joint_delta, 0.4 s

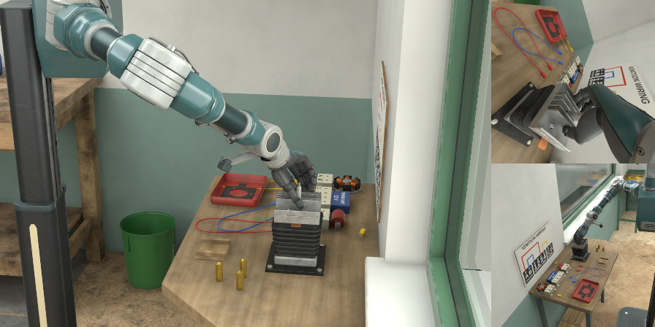R joints 82 54 -119 101 -99 10 133, 540 -137 158, 48 -3 -88, 8 100 1, 42, tips 14 19 124, 21 76 125, 4 76 125, -13 72 121, -27 71 109. Torso joints 877. Base. Camera 475 -1678 829, -3 93 -36, 100 4 0

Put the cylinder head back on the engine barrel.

R493513531511511532481505t500497500i500503500m500503500r500502500l500503500 B500500500
